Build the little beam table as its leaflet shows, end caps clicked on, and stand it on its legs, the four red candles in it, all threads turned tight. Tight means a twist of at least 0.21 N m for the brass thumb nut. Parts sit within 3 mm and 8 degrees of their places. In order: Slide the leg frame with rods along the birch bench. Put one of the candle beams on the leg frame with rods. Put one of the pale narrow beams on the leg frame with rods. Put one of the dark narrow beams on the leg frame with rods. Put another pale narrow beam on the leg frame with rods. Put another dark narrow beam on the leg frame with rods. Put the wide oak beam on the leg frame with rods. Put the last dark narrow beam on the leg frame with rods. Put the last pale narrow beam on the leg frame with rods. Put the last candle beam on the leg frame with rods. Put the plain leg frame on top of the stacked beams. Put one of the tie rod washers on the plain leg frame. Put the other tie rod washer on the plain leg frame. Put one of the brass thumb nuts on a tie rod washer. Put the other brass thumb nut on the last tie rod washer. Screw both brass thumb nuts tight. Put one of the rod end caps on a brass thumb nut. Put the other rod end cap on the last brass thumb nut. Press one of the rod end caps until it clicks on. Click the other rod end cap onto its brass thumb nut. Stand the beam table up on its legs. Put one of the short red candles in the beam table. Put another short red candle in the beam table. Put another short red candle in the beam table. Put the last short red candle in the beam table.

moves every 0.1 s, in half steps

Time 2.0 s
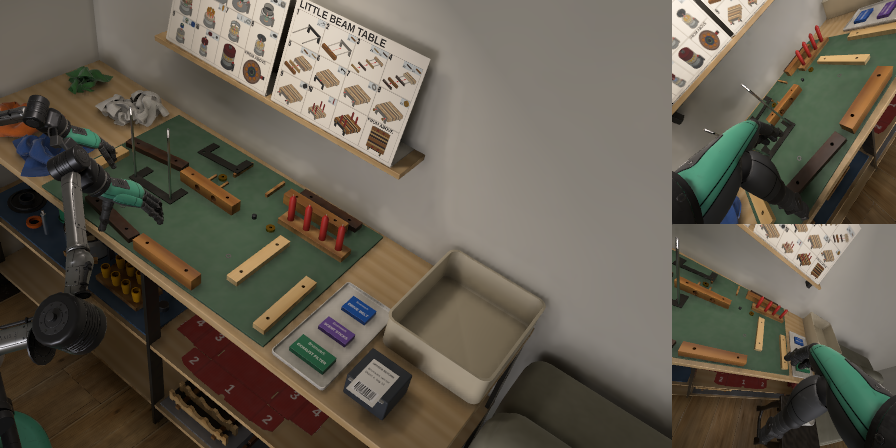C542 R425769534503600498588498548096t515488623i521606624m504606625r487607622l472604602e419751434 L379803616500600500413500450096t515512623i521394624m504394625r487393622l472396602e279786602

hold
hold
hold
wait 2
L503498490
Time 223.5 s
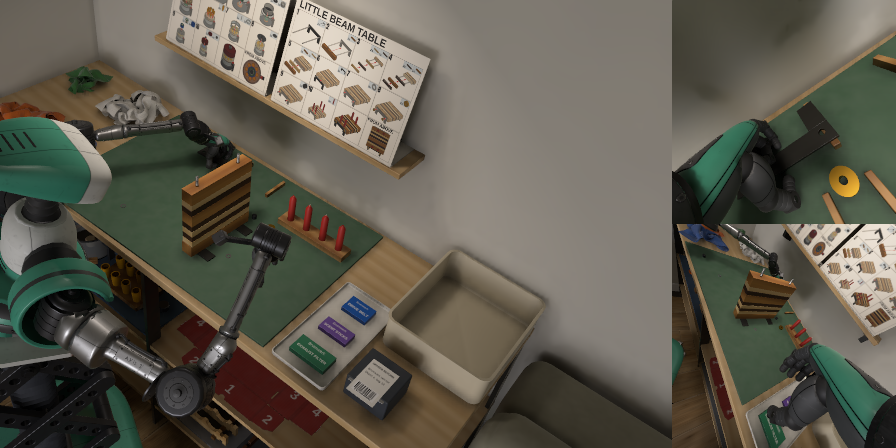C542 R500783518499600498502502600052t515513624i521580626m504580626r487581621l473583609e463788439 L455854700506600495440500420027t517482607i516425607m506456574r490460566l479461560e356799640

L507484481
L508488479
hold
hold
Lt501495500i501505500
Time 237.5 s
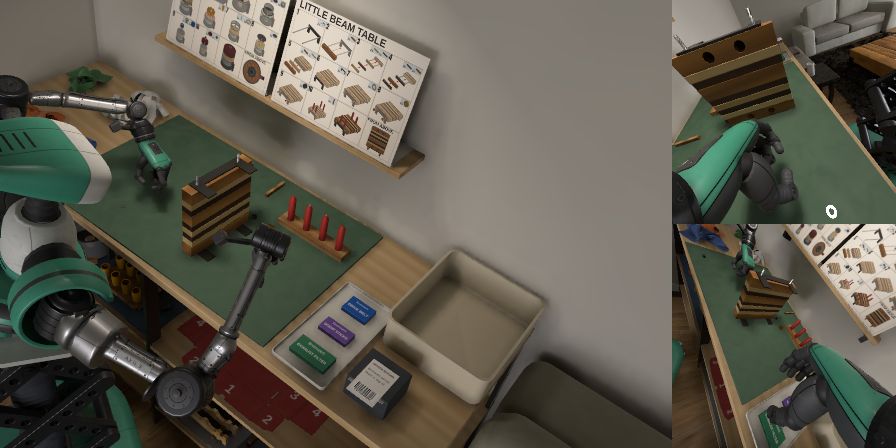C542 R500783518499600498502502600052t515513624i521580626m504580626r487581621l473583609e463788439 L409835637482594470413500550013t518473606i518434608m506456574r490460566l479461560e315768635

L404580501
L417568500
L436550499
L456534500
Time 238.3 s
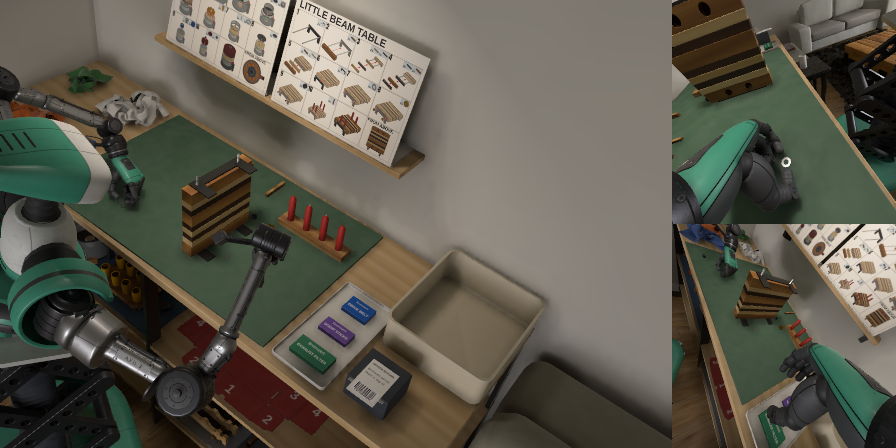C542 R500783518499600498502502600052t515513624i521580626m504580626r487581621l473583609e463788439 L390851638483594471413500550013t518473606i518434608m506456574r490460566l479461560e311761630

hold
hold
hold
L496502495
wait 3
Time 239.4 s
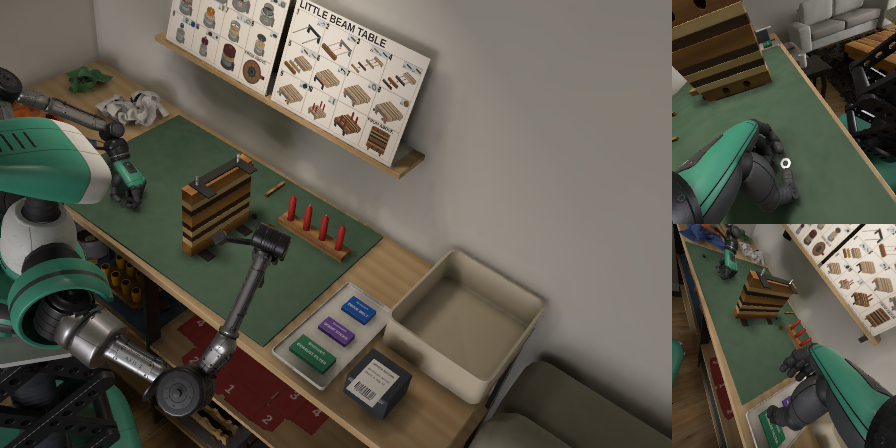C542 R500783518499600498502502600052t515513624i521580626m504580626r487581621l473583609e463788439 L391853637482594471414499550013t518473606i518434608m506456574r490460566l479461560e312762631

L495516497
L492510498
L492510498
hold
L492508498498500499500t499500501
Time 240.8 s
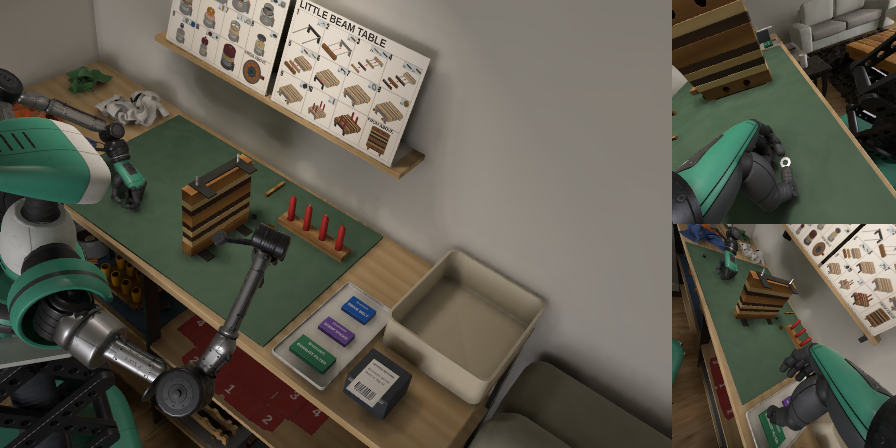C542 R500783518499600499502501600052t515513624i521580626m504580626r487581621l473583609e463788439 L392854637483594470413500550008t518470606i518439608m506456574r490460566l479461560e312763632

Lt499496500i500505500
Lt499496500
Li500505500
Lt499496500
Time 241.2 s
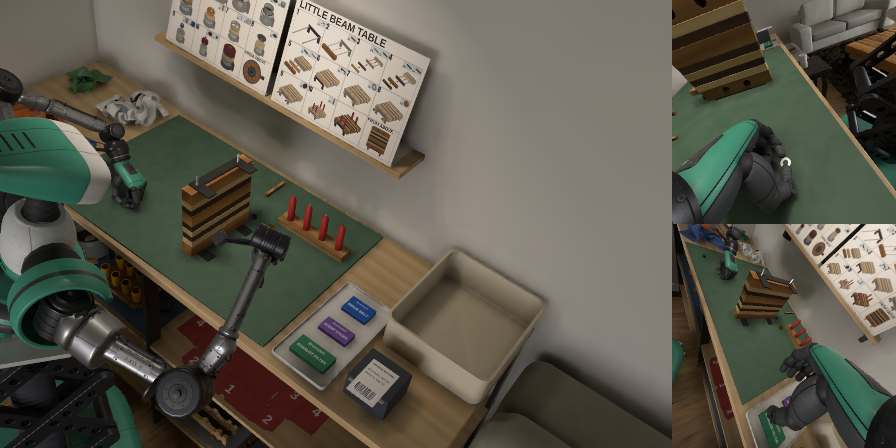C542 R500782518499600499502501600052t515513624i521580626m504580626r487581621l473583609e463788439 L392854637483594470413500550004t518468606i518442608m506456574r490460566l479461560e312763632

Lt499496500i500505500
Lt499500500i500501500
Lt500498499i501503499m500500499r500500499l500499499
Lt500496498i501504498m500500497r500500497l500500497
Ll501500497
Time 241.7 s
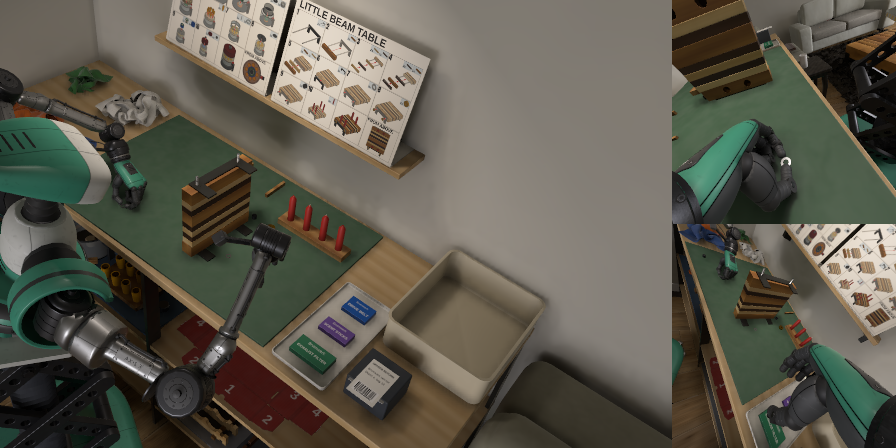C542 R500783518499600499502501600052t515513624i521580626m504580626r487581621l473583609e463788439 L392854637483594470413500550004t519467606i519442608m506456572r490460564l479461558e312763632

Lm500500497r500500497l501500497
L490508497m500500497r500500497l501499498
L490506497m500500497r500500497l500500498
L490500497m500500497r500500497l500500498
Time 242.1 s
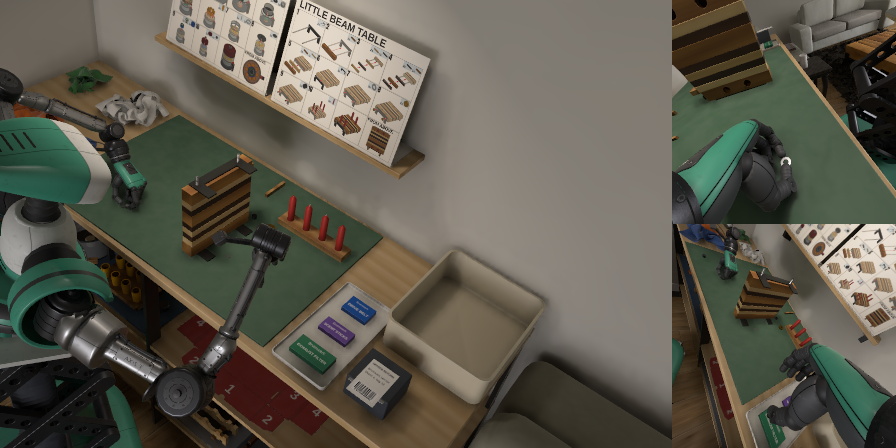C542 R500783518499600498502502600052t515513624i521580626m504580626r487581621l473583609e463788439 L392854637483594470413500550003t519467606i519441608m506456568r490460561l479461555e312763632

L490494497
L492482498m500500497r500499498l500499498
L494470499t499498499l500499499
L495466497i500503498m500500499r499498500l500499500
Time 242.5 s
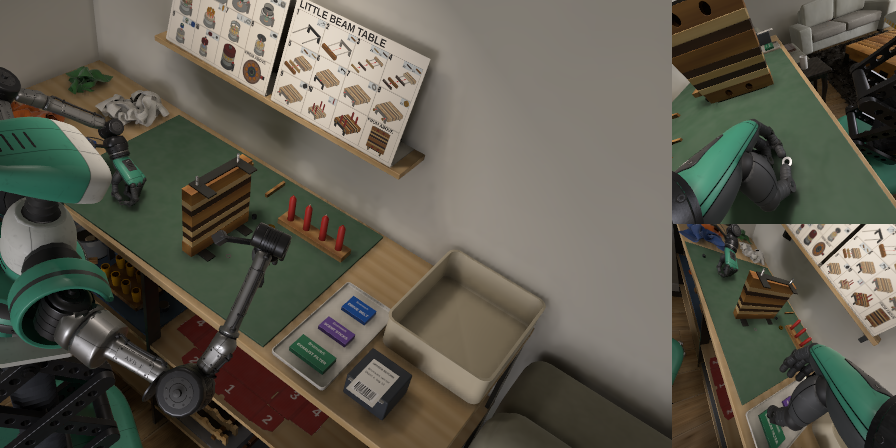C542 R500782518499600498502502600052t515513624i521580626m504580626r487581621l473583609e463788439 L391850637483594470413500550003t518467606i519442608m506456565r490459559l479460553e311761631

L493472496m500500501
L493482496m500500502l500500501
L494492499r500500501
hold
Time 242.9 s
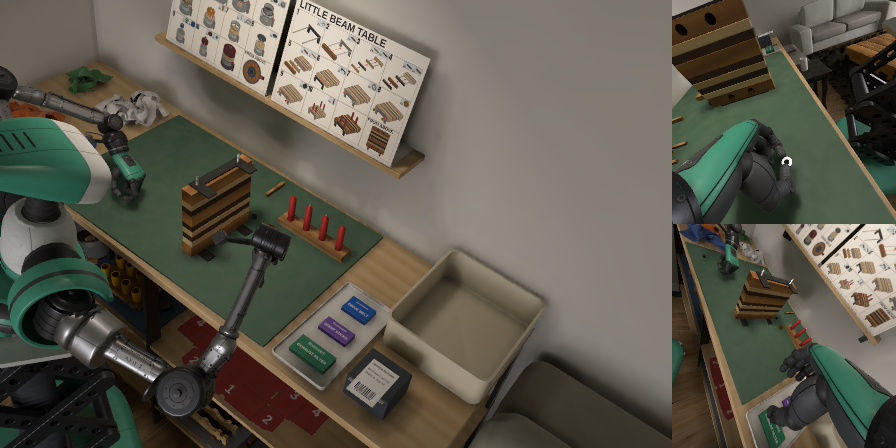C542 R500782518499600498502502600052t515513624i521580626m504580626r487581621l473583609e463788439 L391846637483594470413500550003t517467606i518442608m507456567r490458560l478460554e310759629

hold
hold
L502492492
L513480487
L532456477
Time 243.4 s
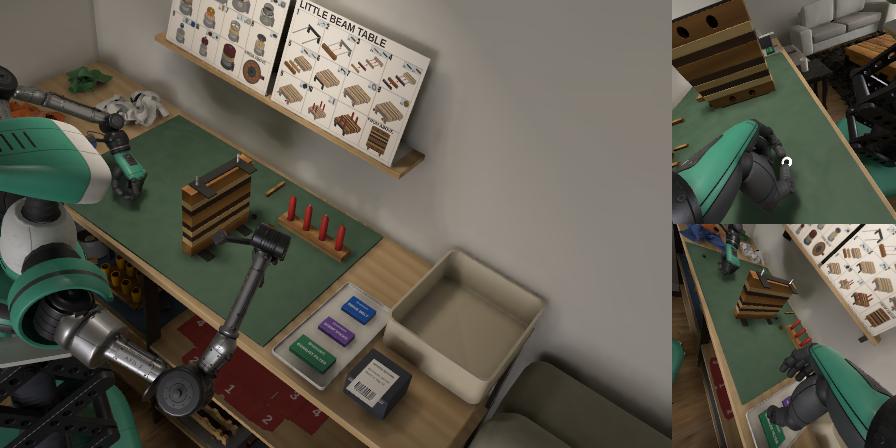C542 R500782518499600498502502600052t515513624i521580626m504580626r487581621l473583609e463788439 L393845636483594470413500550003t517467606i518442608m507456567r490459560l478460554e310759630

L550438471503504499500
L565422473
L574416477
L579412489
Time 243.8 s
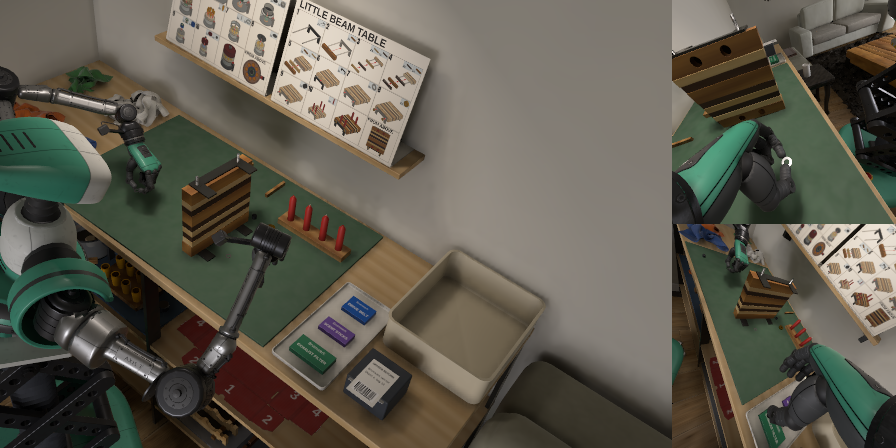C542 R500782518499600498502502600052t515513624i521580626m504580626r487581621l473583609e463788439 L407830631483594471414500551003t517467606i518442608m507456567r490459560l478460554e312763632

L581414497499498497500
L580418506499496497500e628660555
L583420512499494497500e655652545
L589422518501488498500
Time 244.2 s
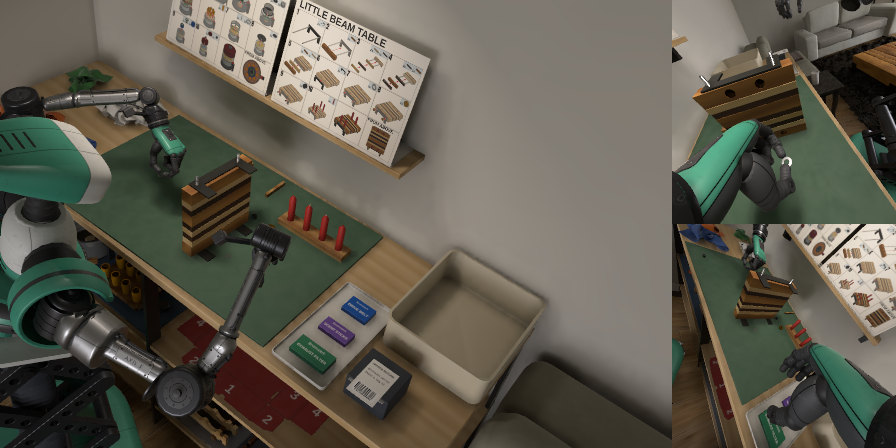C542 R500782518499600498501502600052t515513624i521580626m504580626r487581621l473583609e463788439 L425814632483594470413500549003t517467606i518442608m507456567r490459560l478460554e326782640

L593424520500484500500
L595428524498480499500t501498499m500500501l501500501
L597432525499478497500i501504498l501500500
L600436524501476498500t501497498i501505498m500500499r500500499
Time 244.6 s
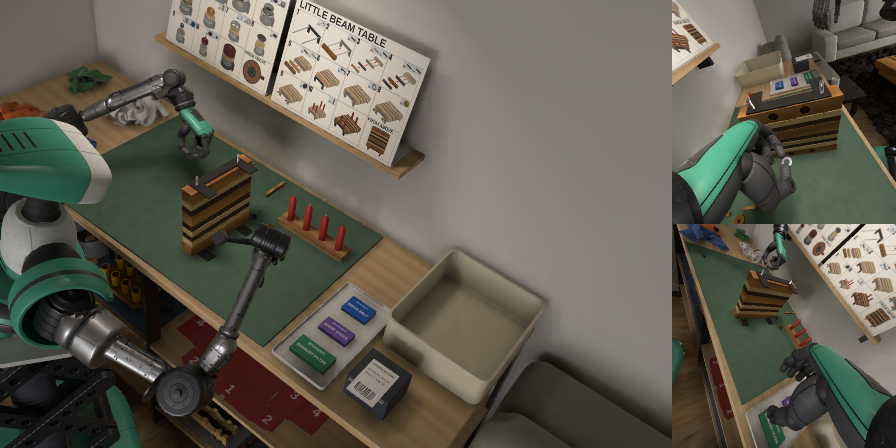C542 R500783518499600498502502600052t515513624i521580626m504580626r487581621l473583609e463788439 L445799637487594467408500538003t518467607i518442608m507456568r490459560l479460554e351791642

L603440514501478498500t501496498r500499498l500500499
L602446497504486498500m500499498l500499498
L597454478505496496500m500499498r500499498
L582466463
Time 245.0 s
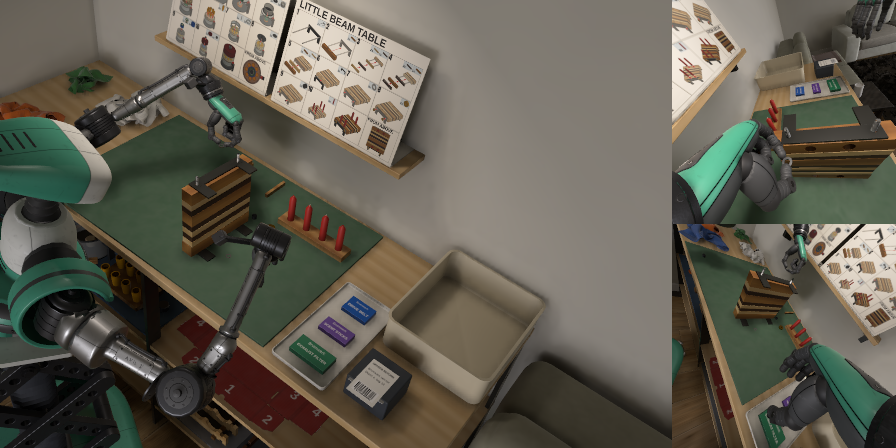C542 R500783518499600498502502600052t515513624i521580626m504580626r487581621l473583609e463788439 L466788638490594467404499529003t518467607i518442608m507455566r490458558l478459553e373785639

L564476454505504496500
L540484456506504494500
L522486459t500497498
L508490467t500498499i500503499m500500501r500500501l500500501
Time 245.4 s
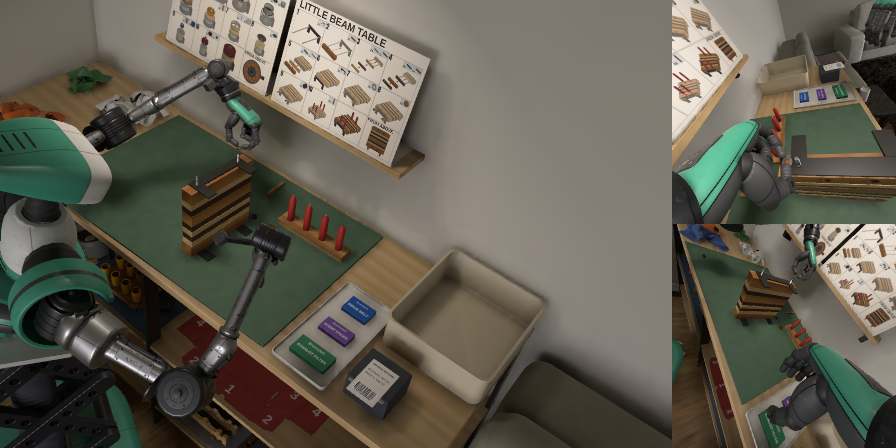C542 R500783518499600498501502600052t515513624i521580626m504580626r487581621l473583609e463788439 L477786633490594467404499528003t518467607i518442608m507455565r490458558l478459552e383782634

Lm500501502r500501501l500501501
Lr500501502l500501502
Li501503498m500501502
L492490474
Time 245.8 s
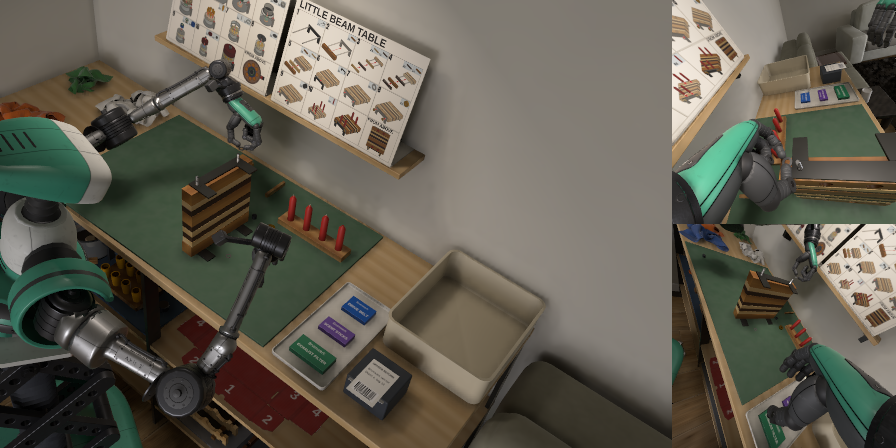C542 R500783518499600498502502600052t515513624i521580626m504580626r487581621l473583609e463788439 L477786633490594467404499527003t518467607i518442609m507456567r490459560l478460554e383781634

hold
hold
L492488474
hold
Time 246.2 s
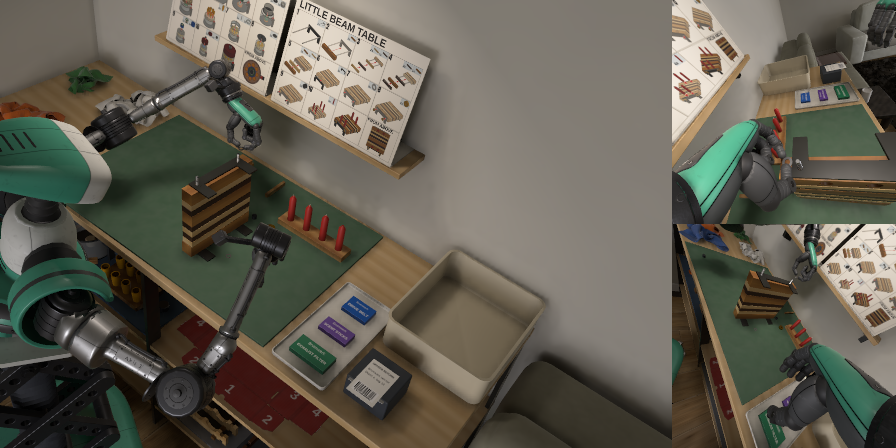C542 R500783518499600498502502600052t515513624i521580626m504580626r487581621l473583609e463788439 L477786634490594467404499527003t518467607i519442608m507457568r490459560l478460554e383782634

hold
L493488473
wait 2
L492488470
L491490464
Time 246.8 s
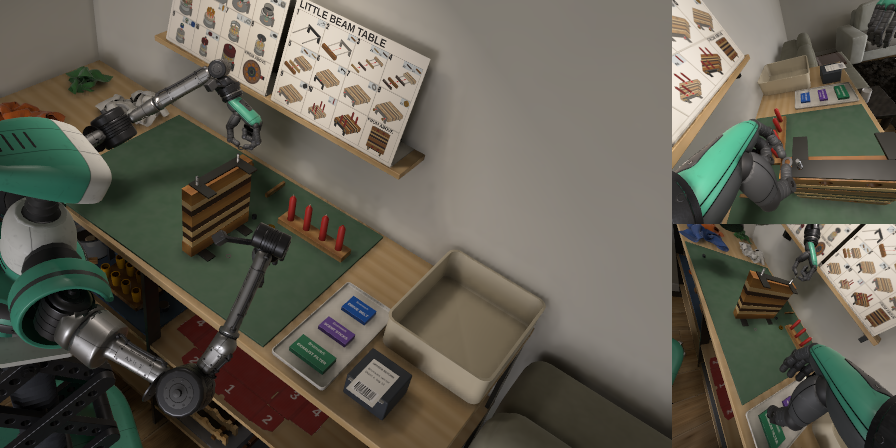C542 R500783518499600498502502600052t515513624i521580626m504580626r487581621l473583609e463788439 L477786633490594467404499527003t518467607i519442608m507457568r490459560l478460554e383781634

L490492462
L488492461
L488494465503506495500
L490496466
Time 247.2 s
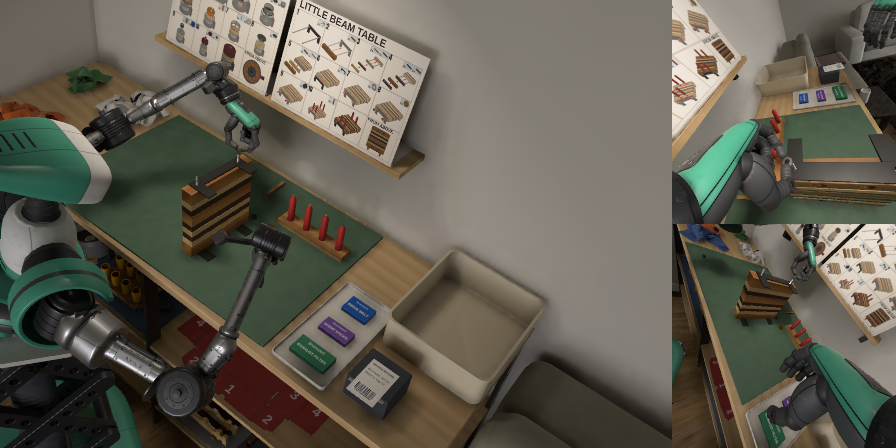C542 R500783518499600498502502600052t515513624i521580626m504580626r487581621l473583609e463788439 L476787631490594467404500527003t518467607i519442608m507457568r490459560l478460554e382783635

L491496472
L492496474
L493500477
L493502477
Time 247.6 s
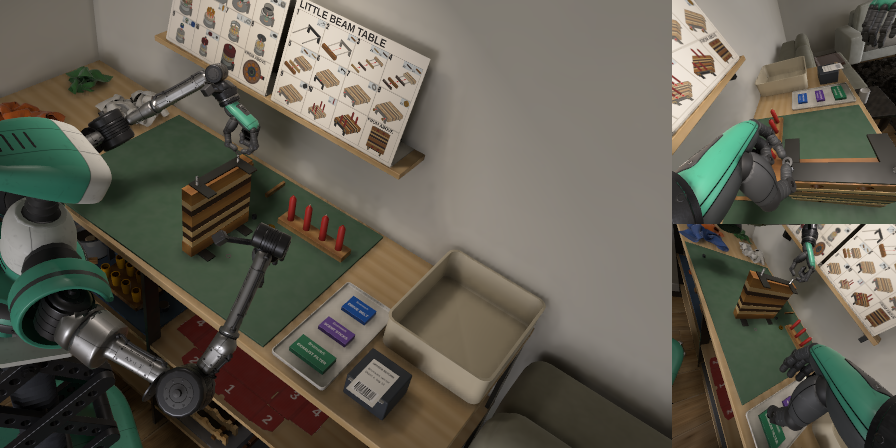C542 R500783518499600498502502600052t515513624i521580626m504580626r487581621l473583609e463788439 L476788630491594467404500527003t518467607i519442608m507457568r490459560l478460554e381784635

L493502480504504498500
L492502482
hold
hold
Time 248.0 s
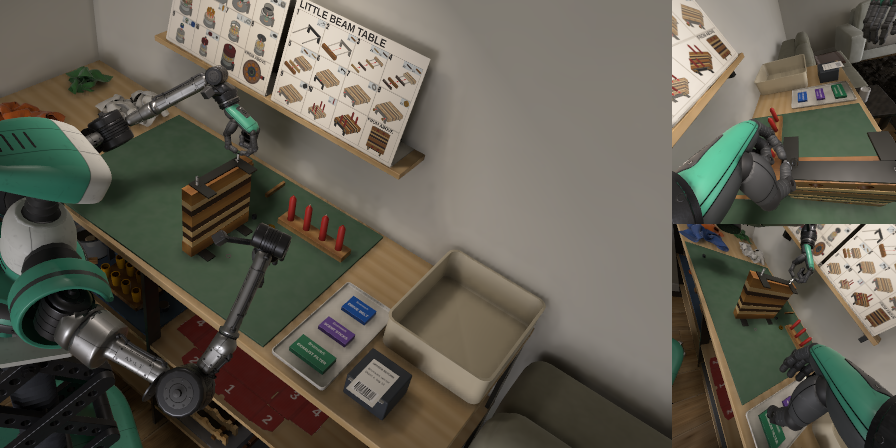C542 R500783518499600498502502600052t515513624i521580626m504580626r487581621l473583609e463788439 L476789630490594468404499527000t519465606i519445607m507457568r490459560l478460554e381785635

Lt499499500i500501500r500500501
Li500501500
L495494481t499496501i500503501m500500507r500501506l501501505
Lt500496501i500504501
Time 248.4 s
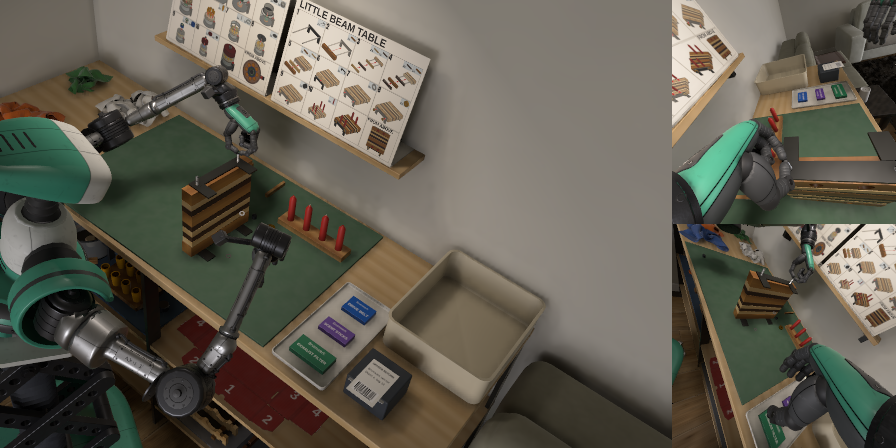C542 R500783518499600498502502600052t515513624i521580626m504580626r487581621l473583609e463788439 L476789630490594467404499527000t518464606i519446608m507457571r490459563l479461557e381785635

Lt500496500
L493498480t500498499i500501499
Lt501496497i501503497m500500497r500500498l500500498
Lr500500497
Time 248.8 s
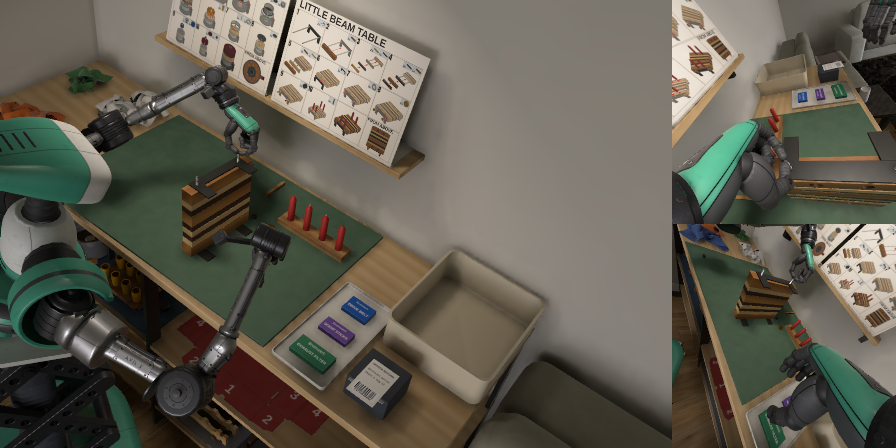C542 R500783518499600498502502600052t515513624i521580626m504580626r487581621l473583609e463788439 L476789630490594468404500527000t517463606i519446608m507457573r490460565l479461558e381785635

L494498483l501500497
Lm500500497r500500497l501500497
hold
Lm500500497r500500497l500500498
L493492480m500500497r500500497l500499498
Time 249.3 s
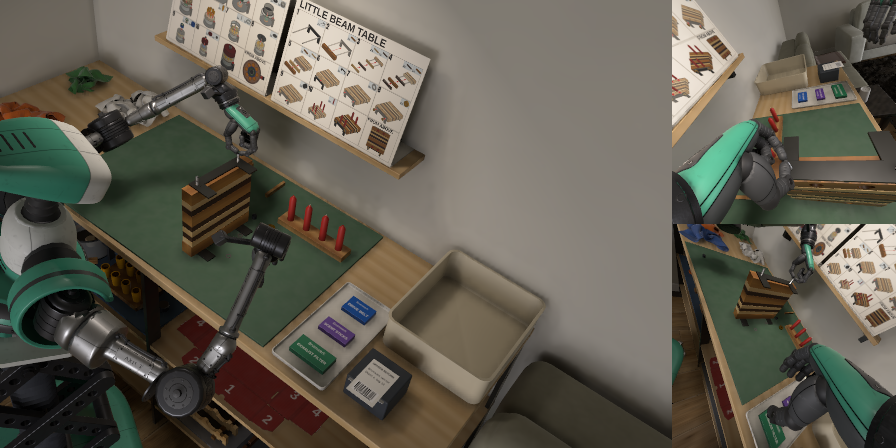C542 R500783518499600498502502600052t515513624i521580626m504580626r487581621l473583609e463788439 L476789630490594468404500527000t518463606i519446608m507457569r490460561l479461555e381785635

L493486480
Lt500497498m500500497r500499498
L495488481t500496498i500504498m500499498l500499499
L495496481e540482480
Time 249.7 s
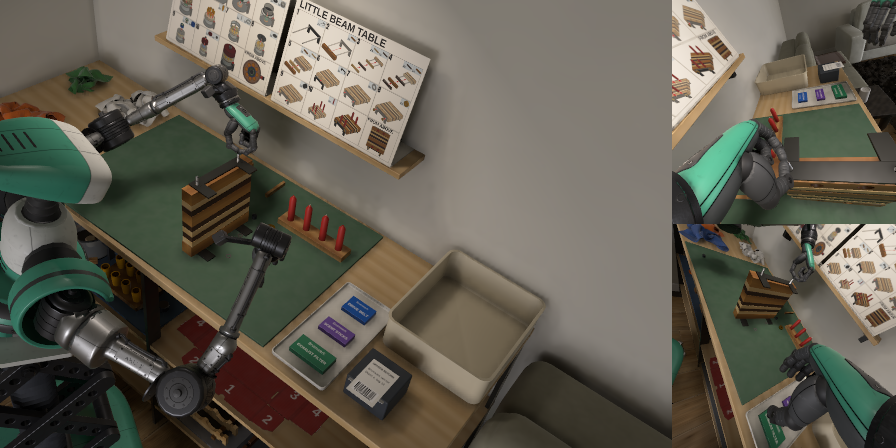C542 R500783518499600498502502600052t515513624i521580626m504580626r487581621l473583609e463788439 L476788630490594467404499527000t518461605i520449606m507456565r490459559l479460553e381784635

L495502481m500499499r499499499
Lt500498500r499499499
hold
hold
L493492480
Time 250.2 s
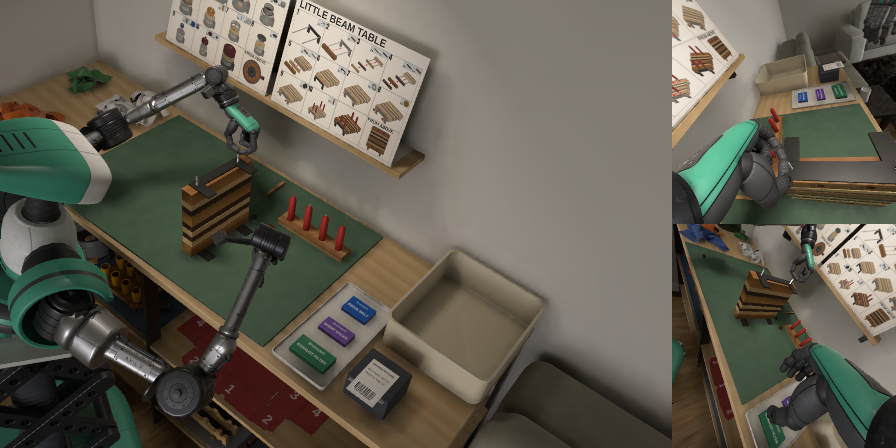C542 R500782518499600499502502600052t515513624i521580626m504580626r487581621l473583609e463788439 L476789630490594468404500527000t517460605i519448607m507455564r490458558l478459552e380784636

L493488480
L493486480i500502499
L493488480t501498499
L493494480
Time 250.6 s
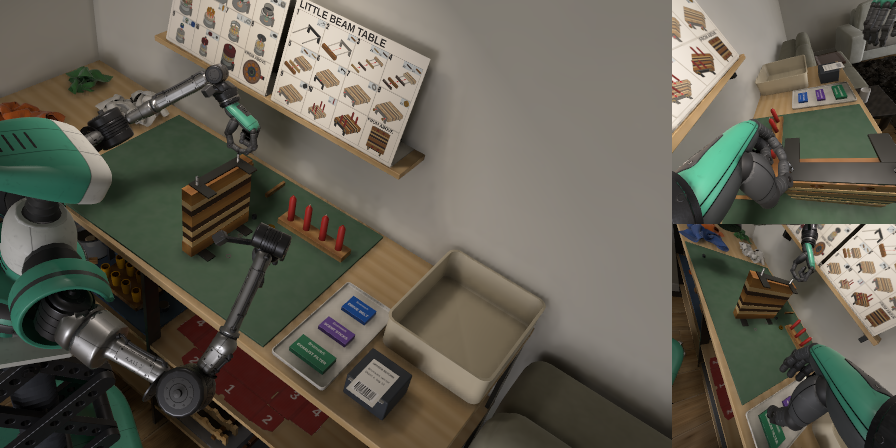C542 R500783518499600498502502600052t515513624i521580626m504580626r487581621l473583609e463788439 L476788630490594467404499527000t517461606i519449607m507455564r490458558l478459552e381783636

L493500480
L495502481i500502499
L495502481
Lt500499500i500501500m500500501
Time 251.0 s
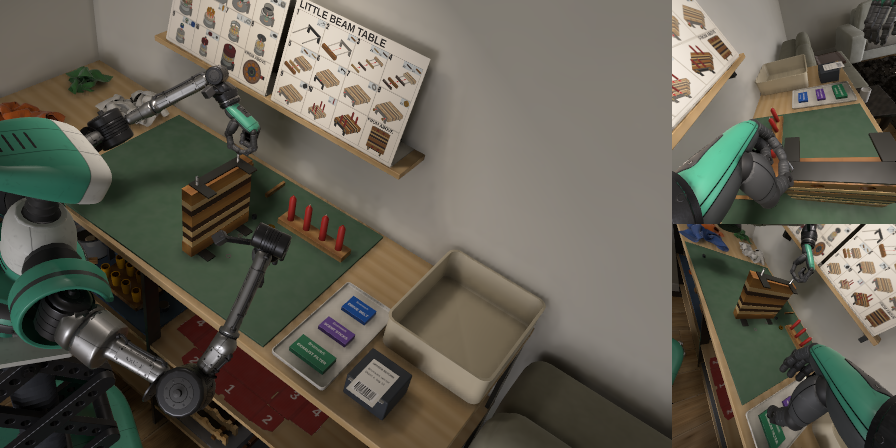C542 R500782518499600498502502600052t515513624i521580626m504580626r487581621l473583609e463788439 L476789630490594468404500527000t518460605i519449606m507455564r490458558l478459552e380784636

Li500502500m500500502r500500501l500501501
Lt500498500m500500501l500500501
Lr500499500l501500500
Lm500500499
L493496480l500500499
L493490480i501503499r500500499
L491486481
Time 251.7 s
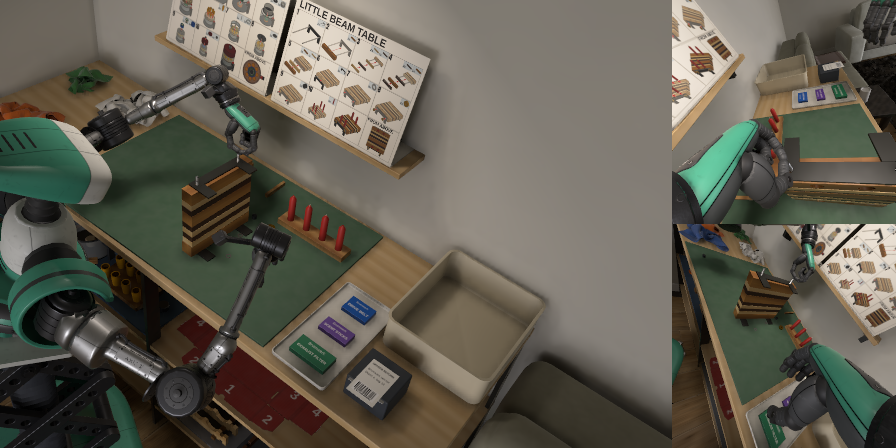C542 R500783518499600498502502600052t515513624i521580626m504580626r487581621l473583609e463788439 L476788630490594468404499527000t517460606i520449607m507456565r490458558l478459552e381784636

Lt501497499
L491492481
L492498482
L492500482
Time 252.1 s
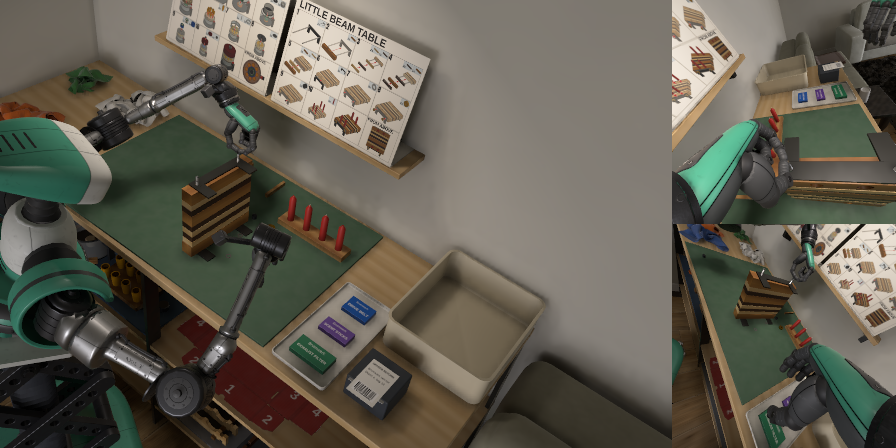C542 R500782518499600498502502600052t515513624i521580626m504580626r487581621l473583609e463788439 L476788630490594467404499527000t518460606i520449607m507456565r490458557l478459552e380784636

L492502482i500503498
L493500480
Lt500498500i499502500
L495500481t500497499i500503499r500500501
Lt501497499
Lr499500500
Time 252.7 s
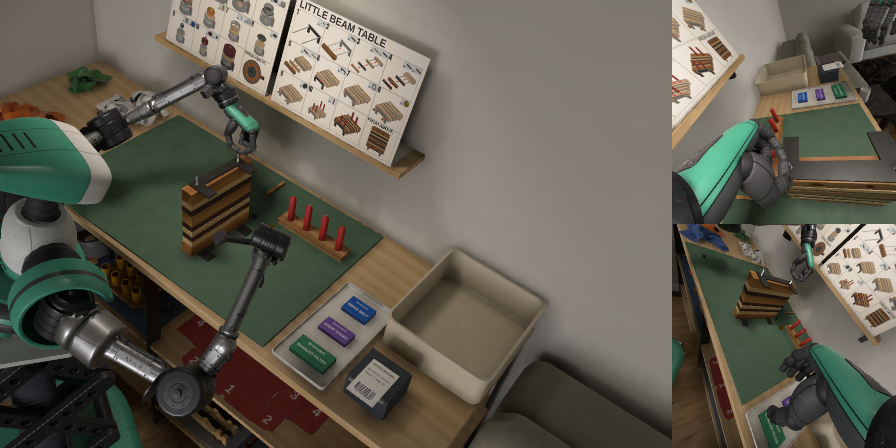C542 R500783518499600498502502600052t515513624i521580626m504580626r487581621l473583609e463788439 L476789630491594468404500527000t517460605i519449607m507456565r490458558l478459552e380784636

Lr500500499
L495494481
L493488480
L493486480
L495488481
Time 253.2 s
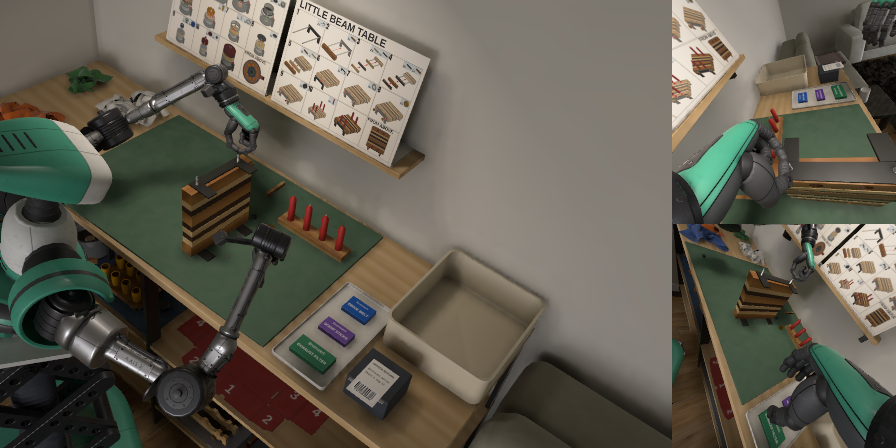C542 R500783518499600498502502600052t515513624i521580626m504580626r487581621l473583609e463788439 L476788630490594467404499527000t517460606i519449607m507456565r490458557l478459552e380784636

L495494481
L492500482
L492500482
hold
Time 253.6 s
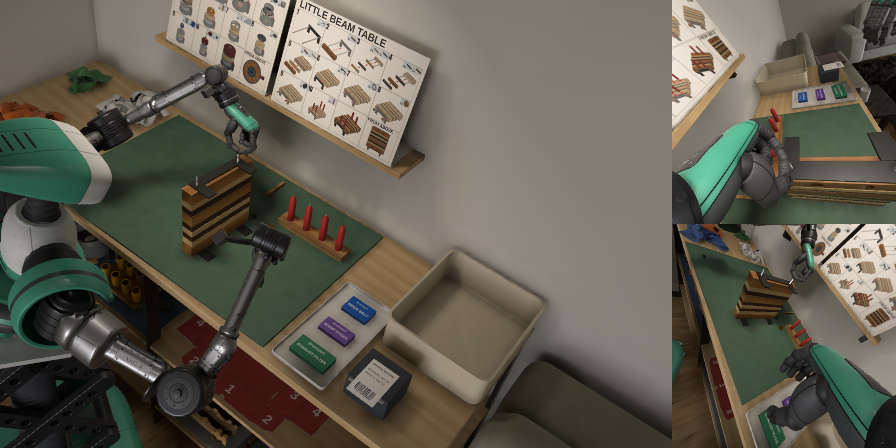C542 R500783518499600498502502600052t515513624i521580626m504580626r487581621l473583609e463788439 L476789630490594467404499527000t517460606i519449607m507456565r490458557l478459552e380784636

R495502497500500500500 Lt500498499i500502499
Rt507503501i500505500m500502500 Lm500500501r500500501l501500501
Rt533520498i501519498m500514502r500506501l499501500 Lm500500502r500501502l501500502
Rt551543484i503546486m500541498r499519501l497508498 Li500501499
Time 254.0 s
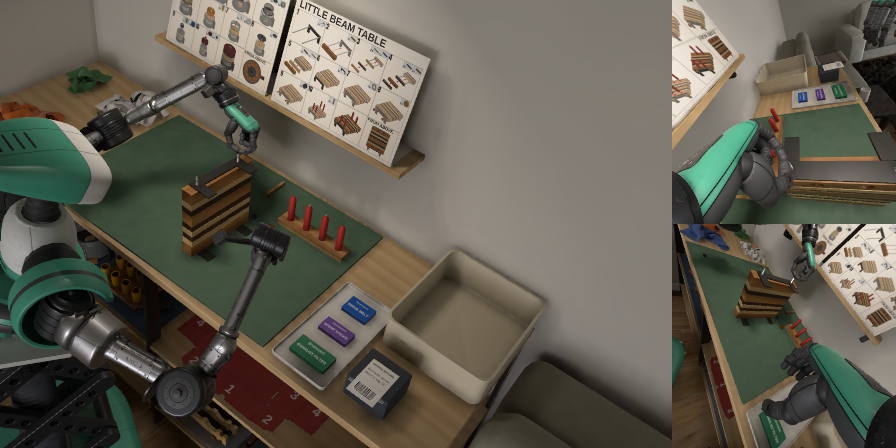C542 R499783518499600498501502600053t534522625i522592625m504588627r487584622l472584609e463788439 L476789630490594468404499527000t517460606i519449607m507456566r490458559l479459553e380784636

Rt547563466i505553476m501560485r497547489l493520493 Lt500499499m500500502r500501502
Rt517569455i504540476m501553479r496552480l489534481 Lr500500501
Rt490553463i503519484m501529483r497537482l491530479
Rt488527480i501505495m500511491r499516489l495515488 Ll500501501
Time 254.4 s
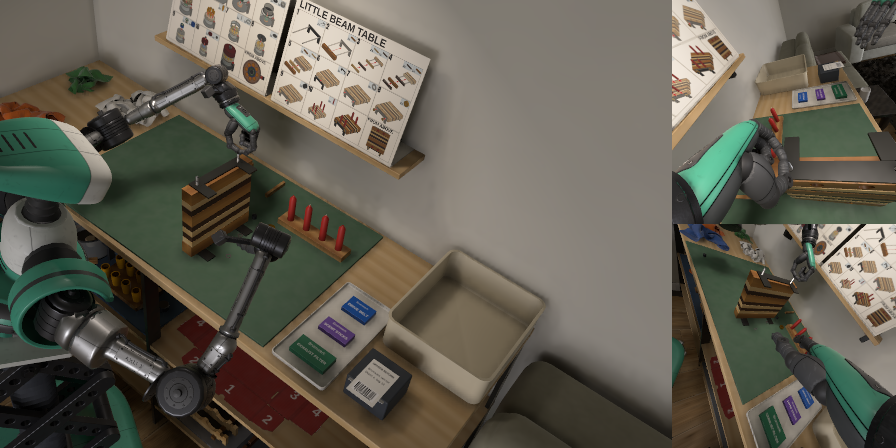C542 R499783518499600498501502600032t564597579i526640600m504647608r483638605l462618591e463788439 L476789630490594467404499527000t517461606i519449607m507456567r490459560l479459554e380784636

Rt493508494i499496504m500504496r499508493l499505495
Rt499492506i493475519m499479512r500493505l500498502
Rt492478513i490443528m499426514r502448518l502480512
Rt480464512i492420520m501400481r506407496l510438509
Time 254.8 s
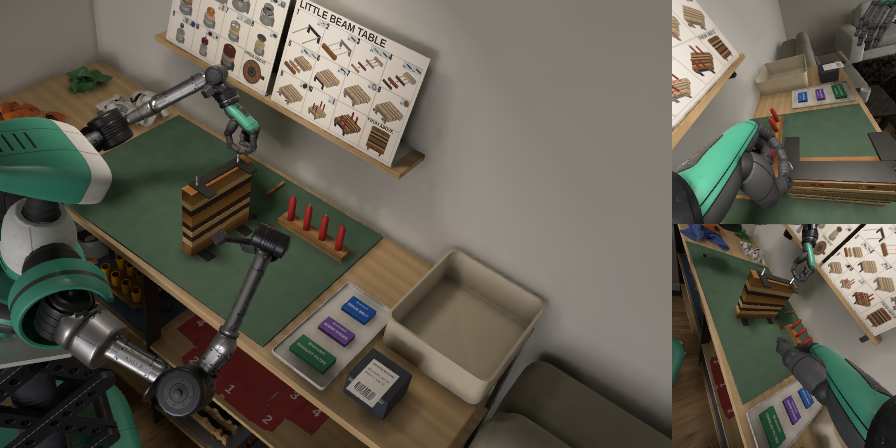C542 R499783518499600498501502600000t555587587i518604624m503601625r484610619l463608598e463788439 L476789630490594467404499527000t517461606i519449607m507456567r490459560l478460555e380784636

Rt468457500i498428505m503423457r507413458l515424479 Lt501498500
Rt472465493i501460497m502465458r505451447l512444459
Rt480477493m501493482l509479462 Li500502499
Rt491490496i500498499m500498493
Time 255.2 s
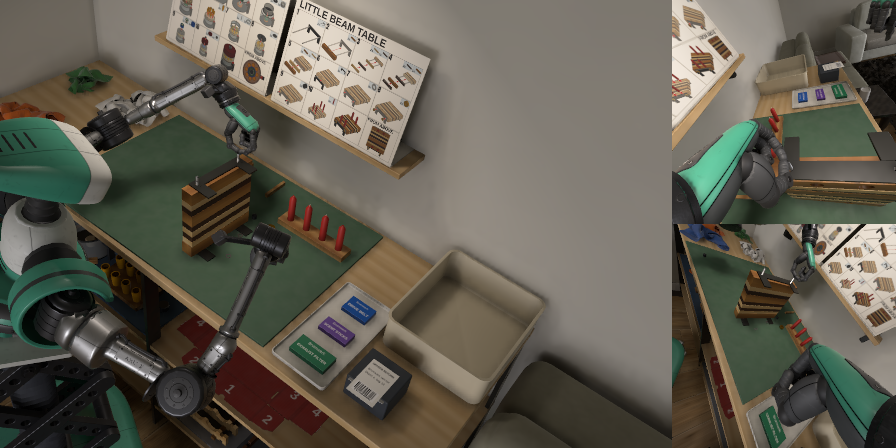C542 R499783518499600498501502600000t526546585i517549625m506544579r490540568l477539563e463788439 L476789630490594468404499527000t517460606i519449607m507456567r490459560l478460555e380784636

Rt493497496m500499495r500500497l501500495
R495504504t497500497i500499500 L493484480
R494512518503500499500t499500498i500502501 L492472479
R491528543506500501500t499500498i500502501 L489464479
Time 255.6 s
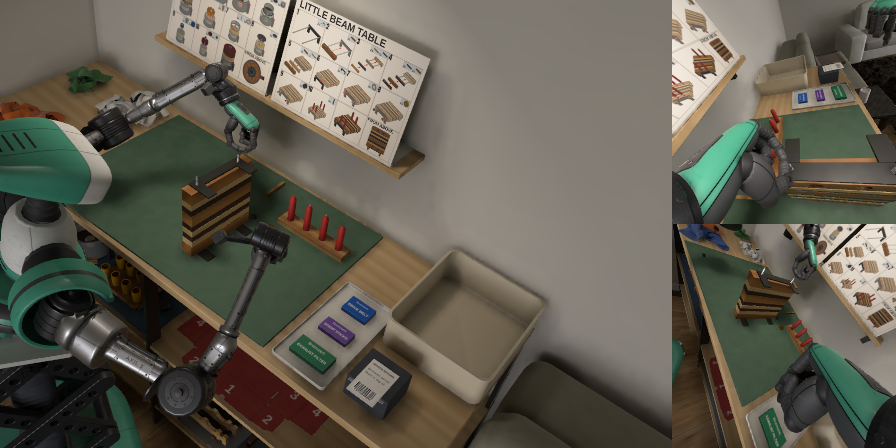C542 R499784521499600498501502600000t522544582i517548625m506543575r490540566l478539560e464789440 L475786630490594467404499527000t518460606i519449607m507456567r490459560l478460555e381783636

R488542572508498502500i500501500 L482466483
R482554594510498503500 L461484487505504496500
R477560605512498503500 L433506491506500497500
R474562610516498505500 L407528492510500494500
